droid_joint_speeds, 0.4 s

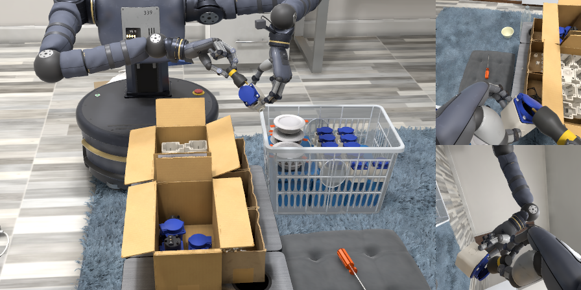R joints 77 7 -82 107 19 -27 21, 438 263 586, 57 63 -52, -30 75 58, 14, tips 17 31 124, 25 59 126, 6 61 125, -10 43 56, -22 42 51. L joints -35 99 42 113 98 -71 72, 459 349 524, -15 -54 -83, -77 -46 44, 49, tips 15 -16 124, 23 -83 126, 6 -77 125, -10 -43 56, -22 -42 51. Torso joints 154. Camera 1984 111 1254, -86 7 -51, 7 100 1

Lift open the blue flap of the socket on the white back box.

[0.37, -0.02, -0.23, -0.28, 0.48, 0.23, 0.10, 0.99, 0.000, 0.000, 0.000, 0.000, -0.005, -0.002, 0.000, 0.000, 0.000, 0.000, 0.000, 0.000, 0.000, 0.000, 0.000, 0.02, -0.12, 0.00, 0.05, -0.07, 0.07, -0.14, 0.64, 0.000, 0.000, 0.000, 0.000, 0.000, 0.000, 0.000, 0.000, 0.000, 0.000, 0.000, 0.000, 0.000, 0.000, 0.000, 0.002]
